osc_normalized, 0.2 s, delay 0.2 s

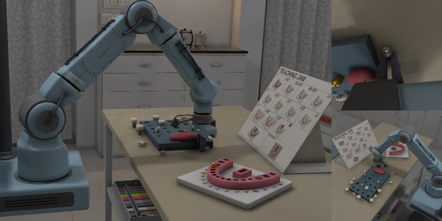R 576 74 12, 0 0 -100, 6 -100 0, 8. Base. Camera 41 -1372 494, 26 94 -23, 96 -26 3

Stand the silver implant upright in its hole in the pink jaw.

[-0.002, -0.009, 0.013, 0.000, 0.000, 0.000, 0.84, 0.000, 0.000, 0.000]
